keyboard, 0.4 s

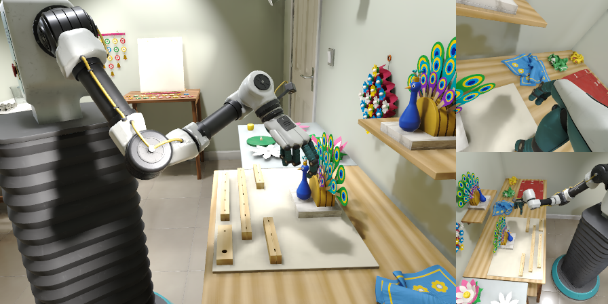R 165 332 765, 13 99 10, 60 0 -80, 70, tips 15 4 124, 24 89 125, 6 89 125, -10 40 66, -21 39 60. Base. Camera 1332, -1 35 94, 100 4 0

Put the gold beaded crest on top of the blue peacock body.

> a10 f3 s20 i1 q2 l1
